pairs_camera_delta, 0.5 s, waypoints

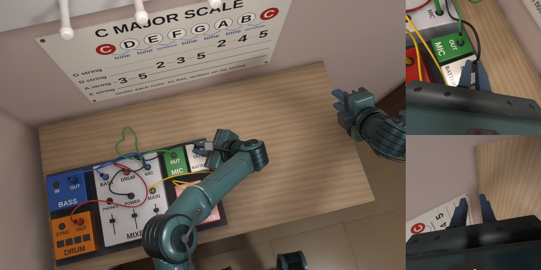R 340 -90 860, -16 -46 87, 29 82 49, 26. L -13 39 989, -66 -4 75, 34 -91 25, 10. Base. Camera 1039, -1 -27 -96

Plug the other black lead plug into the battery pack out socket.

R: position x=+0 y=+0 z=+0 | L: position x=+2 y=+2 z=+6 rotation rx=-0.2 ry=+0.5 rz=-0.1 grip=-10
